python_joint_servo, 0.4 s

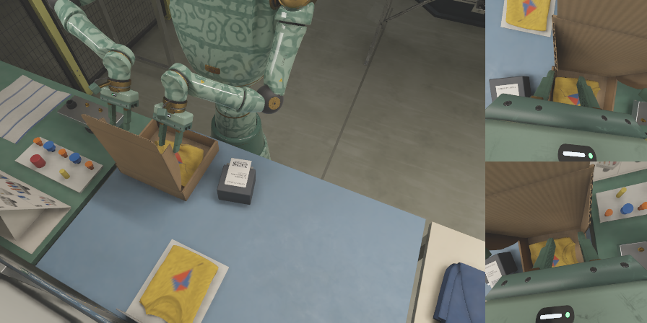R joints 77 47 -101 119 63 -82 106, 457 -182 257, 50 3 -86, 3 -100 -1, 44. L joints 33 4 -49 103 48 -124 91, 462 15 260, 51 -3 -86, -6 -100 0, 44. Torso joints 515. Base. Camera 900 502 1060, -49 -26 -83, -43 90 -3
right.servo_j([1.348, 0.816, -1.762, 2.072, 1.108, -1.433, 1.856])
right.gripper.move(0.044)
left.servo_j([0.580, 0.071, -0.860, 1.806, 0.845, -2.167, 1.585])
left.gripper.move(0.044)
torso.move(0.515)
base.move(0.000, 0.000, 0.000)

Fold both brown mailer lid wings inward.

right.servo_j([1.332, 0.933, -1.763, 2.138, 1.028, -1.302, 1.703])
left.servo_j([0.552, 0.186, -0.859, 1.929, 0.885, -2.087, 1.488])
